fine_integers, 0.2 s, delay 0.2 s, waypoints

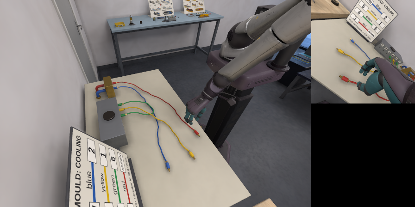R 340 155 80, 0 -1 -100, 100 10 0, 25, tips 15 27 124, 24 67 125, 6 67 125, -10 40 66, -22 39 59. Base. Camera 673 516 648, -24 -67 -70, -94 35 -1
34037,15496,7976,21067,23218,-36,2519,1508,2701,12404,2402,6717,12519,636,6723,12509,-998,3999,6591,-2151,3920,5923,0,0,0

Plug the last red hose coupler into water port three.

33280,16800,6528,20708,23570,-11,2538,1500,2712,12403,2385,6755,12501,623,6762,12522,-1007,3983,6568,-2087,3945,5840,-6,1,-3
